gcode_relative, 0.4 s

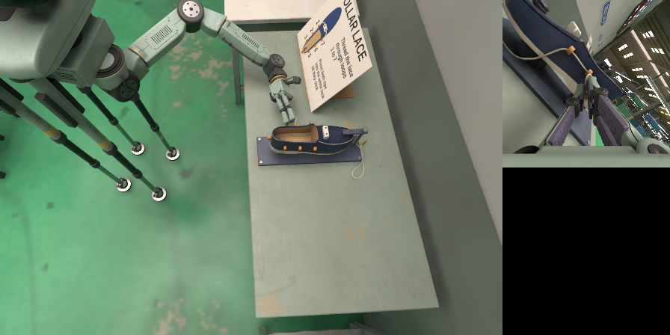R 838 43 100, 41 -91 -1, -57 -26 78, 5. Base. Camera 809 -526 1024, -7 35 -93, 98 21 0

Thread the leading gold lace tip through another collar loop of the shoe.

G91 G1 X-4.5 Y-0.2 Z10.6 A-6.5 B12.5 C0.3 S0.0
